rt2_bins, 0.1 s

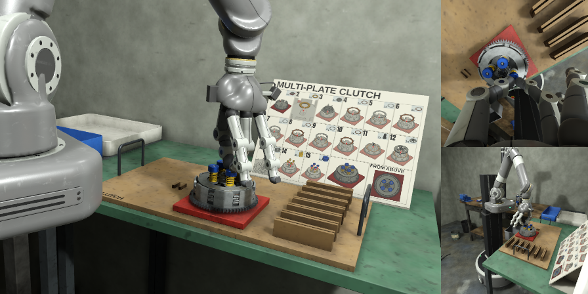R 478 8 130, 0 1 -100, -24 -97 -1, 0, tips 0 -11 176, 30 107 170, 0 11 178, -30 104 172. Camera -69 -545 360, 66 71 -25, 74 -66 7

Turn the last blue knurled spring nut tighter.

0 128 128 128 127 127 85 255 128 128 128 128 128 128 128 128 128 128 128 128
